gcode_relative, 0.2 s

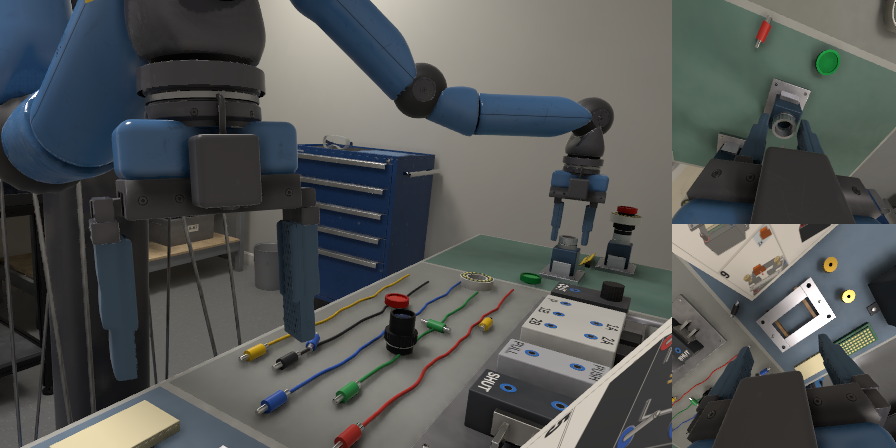R 496 -290 143, 14 -2 -99, -46 -89 -4, 94. L 566 548 82, 0 0 -100, -99 -14 0, 42. Base. Camera 701 -482 273, -54 82 -21, 83 56 7

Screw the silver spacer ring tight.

T2 G91 G1 X-0.8 Y0.1 Z-0.6 A0.0 B0.0 C24.9 S42.1
